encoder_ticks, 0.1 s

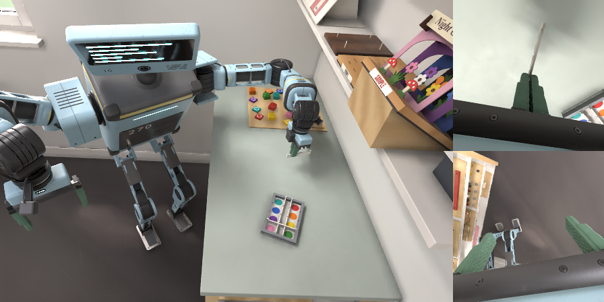R joints 12 130 34 98 128 -91 28, 466 -372 271, 0 0 -100, 0 -100 0, 110. L joints 128 71 -90 102 -87 95 -78, 492 424 84, 0 1 -100, 94 -33 0, 2. Torso joints 320. Base. Camera 982 -276 856, -57 43 -70, 56 83 5
2181,3531,2434,3167,3501,1018,2365,110,3509,2854,1021,3209,1054,3128,1163,2,320,0,0,2048

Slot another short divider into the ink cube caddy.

2181,3531,2434,3167,3501,1018,2365,110,3494,2756,1031,3163,1051,3122,1123,0,320,0,0,2048
